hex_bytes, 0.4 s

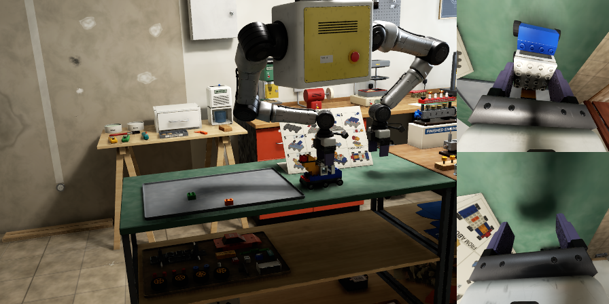R 634 514 1787, 0 100 0, 22 0 -97, 76. L 378 510 1687, 0 100 0, 22 0 -97, 63. Camera 1436, -1 26 97, 100 6 0

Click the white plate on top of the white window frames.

8008008008008008002FC7EC7F786E8117F27DC6EB
